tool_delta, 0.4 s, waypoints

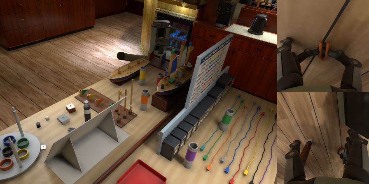R 167 1358 2121, 0 100 0, 75 0 66, 126, tips 0 -75 145, 23 74 147, 0 74 147, -23 74 147. L 578 1720 1977, 1 100 4, -24 4 -97, 20, tips 0 21 129, 23 -86 141, 0 -16 131, -23 -88 140. Base. Camera 1726, 4 57 82, 100 -7 0

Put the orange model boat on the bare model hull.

R500500500i500500500m500500500r500500500 L500500478499500500485t500494497i500507504m500510496r500506504 B500500500
